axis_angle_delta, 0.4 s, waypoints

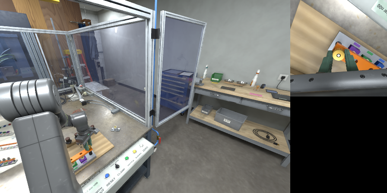R 515 -200 104, 0 0 -100, -61 79 0, 27. Base. Camera -107 -70 707, 61 -67 -42, -74 -67 0

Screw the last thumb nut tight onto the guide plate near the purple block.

position: 0.1 0.0 0.0; rotation: 0.00 0.00 -1.00 51.2; gripper: 1.7
base: 0.0 0.0 0.0
